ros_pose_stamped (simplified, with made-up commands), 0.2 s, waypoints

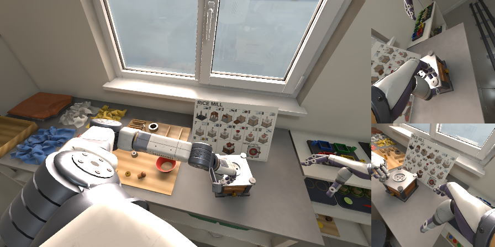R 632 -101 224, -34 26 -90, 61 79 0, 96, tips 15 -12 123, 21 106 124, 4 106 125, -13 107 122, -28 104 102. L 440 152 132, 0 0 -100, -84 54 0, 30, tips 15 -24 124, 24 -70 126, 7 -70 125, -10 -40 66, -21 -39 59. Base. Camera 110 56 755, 53 49 -69, 68 -74 0
right_pose: {position: {x: 0.6319, y: -0.1012, z: 0.2236}, orientation: {x: -0.315, y: -0.923, z: -0.071, w: 0.211}}
right_gripper: {position: 0.0960}
right_thumb: {thumb_x: 0.0150, thumb_y: -0.0121, thumb_z: 0.1231}
right_index: {index_x: 0.0211, index_y: 0.1057, index_z: 0.1242}
right_middle: {middle_x: 0.0040, middle_y: 0.1064, middle_z: 0.1253}
right_ring: {ring_x: -0.0125, ring_y: 0.1067, ring_z: 0.1216}
right_little: {little_x: -0.0281, little_y: 0.1044, little_z: 0.1022}
left_pose: {position: {x: 0.4400, y: 0.1523, z: 0.1316}, orientation: {x: 0.478, y: -0.879, z: 0.001, w: 0.002}}
left_gripper: {position: 0.0304}
left_thumb: {thumb_x: 0.0151, thumb_y: -0.0243, thumb_z: 0.1243}
left_index: {index_x: 0.0235, index_y: -0.0696, index_z: 0.1257}
left_middle: {middle_x: 0.0066, middle_y: -0.0698, middle_z: 0.1250}
left_ring: {ring_x: -0.0097, ring_y: -0.0400, ring_z: 0.0659}
left_little: {little_x: -0.0212, little_y: -0.0388, little_z: 0.0595}
base: {forward: 0.0000, left: 0.0000, turn_left: 0.000}

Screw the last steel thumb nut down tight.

right_pose: {position: {x: 0.6320, y: -0.1015, z: 0.2238}, orientation: {x: -0.317, y: -0.922, z: -0.072, w: 0.209}}
right_thumb: {thumb_x: 0.0149, thumb_y: -0.0120, thumb_z: 0.1231}
right_index: {index_x: 0.0211, index_y: 0.1056, index_z: 0.1243}
right_ring: {ring_x: -0.0126, ring_y: 0.1067, ring_z: 0.1216}
right_little: {little_x: -0.0282, little_y: 0.1043, little_z: 0.1022}
left_pose: {position: {x: 0.4413, y: 0.1519, z: 0.1312}, orientation: {x: 0.815, y: -0.580, z: 0.003, w: 0.000}}
left_gripper: {position: 0.0305}
left_thumb: {thumb_x: 0.0151, thumb_y: -0.0241, thumb_z: 0.1242}
left_index: {index_x: 0.0234, index_y: -0.0699, index_z: 0.1258}
left_middle: {middle_x: 0.0066, middle_y: -0.0698, middle_z: 0.1249}
left_ring: {ring_x: -0.0098, ring_y: -0.0416, ring_z: 0.0645}
left_little: {little_x: -0.0210, little_y: -0.0388, little_z: 0.0591}
base: {forward: 0.0000, left: -0.0001, turn_left: 0.000}
